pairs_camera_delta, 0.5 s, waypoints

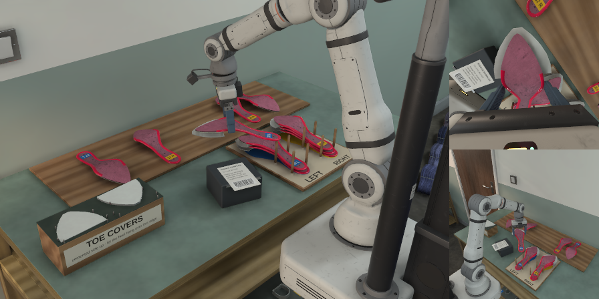R 13 -80 1450, 11 86 50, -13 -49 86, 81. Base. Camera 833, 1 -86 -51

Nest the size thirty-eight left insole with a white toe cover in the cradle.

position x=+100 y=-27 z=+69 rotation rx=-2.3 ry=+38.4 rz=+16.6 grip=-1 | base forward=+0 left=+0 turn_left=+0.0
